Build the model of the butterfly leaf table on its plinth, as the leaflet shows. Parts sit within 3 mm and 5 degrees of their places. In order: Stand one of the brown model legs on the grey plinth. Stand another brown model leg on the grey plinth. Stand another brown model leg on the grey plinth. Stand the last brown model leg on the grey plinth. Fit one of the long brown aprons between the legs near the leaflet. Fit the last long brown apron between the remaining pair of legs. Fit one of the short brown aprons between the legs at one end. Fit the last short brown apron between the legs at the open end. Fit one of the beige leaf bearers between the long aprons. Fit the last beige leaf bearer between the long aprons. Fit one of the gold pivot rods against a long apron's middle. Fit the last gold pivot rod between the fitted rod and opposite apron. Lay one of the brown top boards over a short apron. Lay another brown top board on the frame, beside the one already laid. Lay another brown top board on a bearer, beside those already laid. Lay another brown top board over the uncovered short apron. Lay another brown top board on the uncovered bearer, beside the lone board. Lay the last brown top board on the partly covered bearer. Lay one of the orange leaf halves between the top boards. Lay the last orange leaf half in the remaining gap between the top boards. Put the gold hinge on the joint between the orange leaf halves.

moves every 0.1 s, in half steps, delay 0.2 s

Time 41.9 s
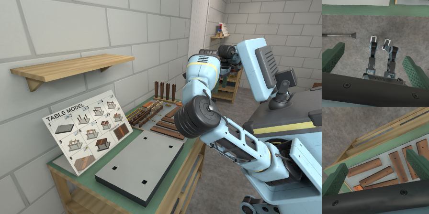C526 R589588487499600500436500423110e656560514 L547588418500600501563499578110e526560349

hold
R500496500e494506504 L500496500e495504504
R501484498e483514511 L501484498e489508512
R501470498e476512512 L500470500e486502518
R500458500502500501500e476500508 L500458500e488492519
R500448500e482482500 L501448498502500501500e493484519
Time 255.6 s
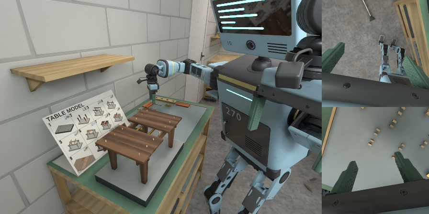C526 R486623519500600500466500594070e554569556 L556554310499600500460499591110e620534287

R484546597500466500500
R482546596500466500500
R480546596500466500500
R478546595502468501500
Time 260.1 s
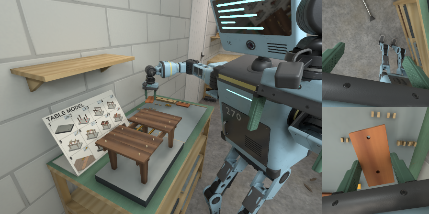C526 R483627539498600501401498514055e558569557 L556554310500600500460499591110e620534287

R520454400499474497500
R518454399498472499500
R520456400498472499500
R517456401498472499500
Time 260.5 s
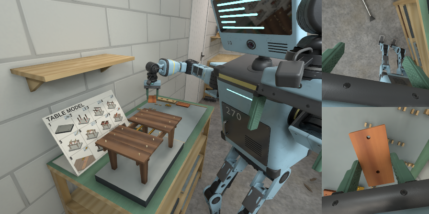C526 R487618520499600501400499496055e556570556 L556554310499600500460499592110e621534287

R514458399499470497500
R508464396501468498500
R503468394500468500500
R496472394498470499500
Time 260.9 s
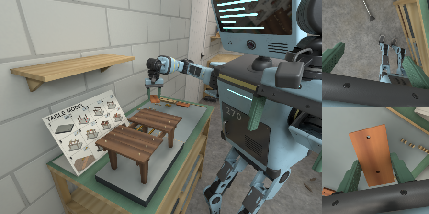C526 R490608495499600501404499471055e542568550 L556554310499600500460500592110e621534287

R489476393498470499500
R483482392500472500500
R476488393500472500500e422486424
R471492395498470499500e430484421
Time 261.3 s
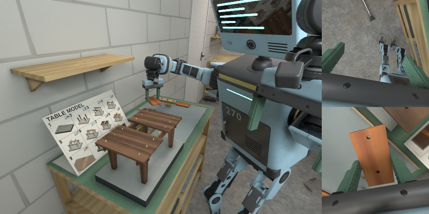C526 R488602472499600500413499450055e524566537 L556554310499600500460500592110e620534287

R466494395500470500500e436486418
R463498396499470502500
R463500398499470502500
R463502398500470500500
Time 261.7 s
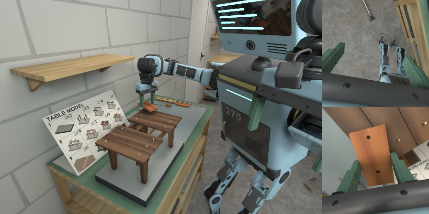C526 R482601452500600500425500434055e513564523 L556554310499600500460500591110e620534287

R463500398500470500500
R463500398499470502500
R463502405499472502500
R474512433499482502500
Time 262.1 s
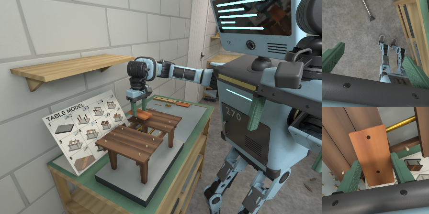C526 R473601427500600500444500417055e501562496 L556554310499600500460500591110e620534287

R486522466497490501500
R494516490
R498506499
R500500500500500500500
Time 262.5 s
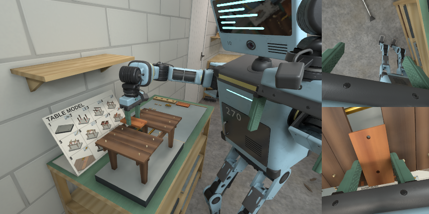C526 R470604417500600500452499412055e499563487 L556554310499600500460499592110e620534287

R500500500
hold
R499502502502498501500
R499506502
